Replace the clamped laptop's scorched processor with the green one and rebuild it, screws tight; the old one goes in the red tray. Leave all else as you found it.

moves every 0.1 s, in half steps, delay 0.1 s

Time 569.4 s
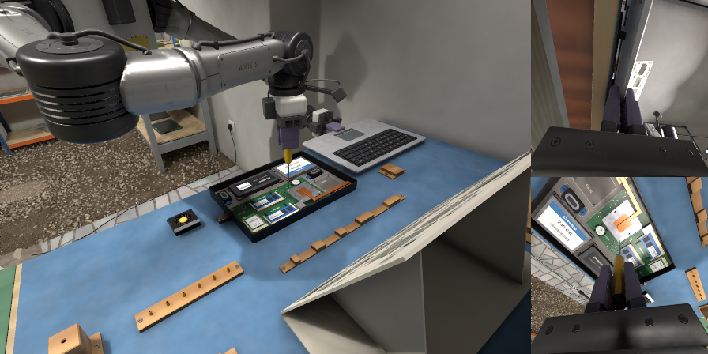C532 R511566385500600500527500404016e450517331 L559597466556501417501400500005e486546548

R498500502500376500500
R498500502500376500500
R498500500500378500500
R498498500500378500500e502488500
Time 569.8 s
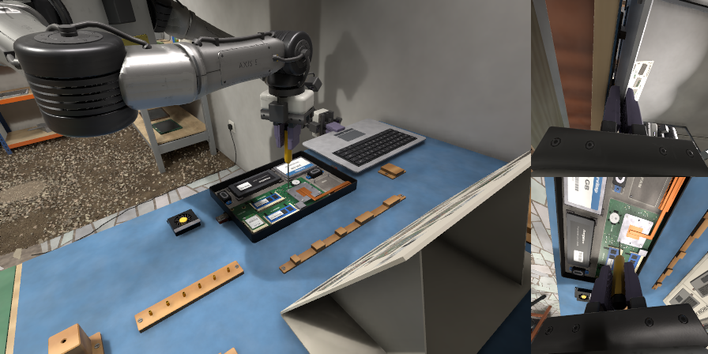C532 R511566386500600500592500461016e450515331 L559597466556501417501400500005e486546548

R498498500500376500500
R498500500500376498500
R498502500500378500500e500490498
R498500498500378500500
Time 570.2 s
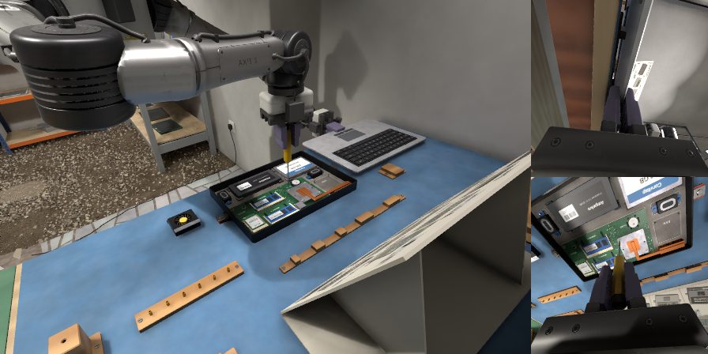C532 R510566386500600500588500547016e450513331 L559597466556501417501400500005e486546548

R500498496500378500500
R500500496500376500500
R500500498500384500500e500490498
R500506500500426500500
